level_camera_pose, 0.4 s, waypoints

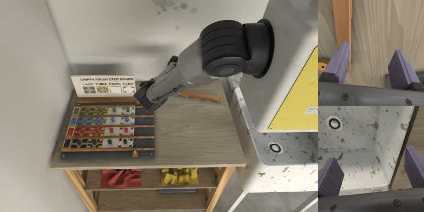R 564 715 643, -13 99 -2, -95 -13 -27, 94. L 96 855 891, 0 100 0, -27 0 -96, 60. Base. Camera 1743, 0 74 67, 100 0 0
R641679411487599498405487473094 L524714473500600500473500404060 B500500500

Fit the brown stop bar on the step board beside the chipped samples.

L540715481500600500476500403060
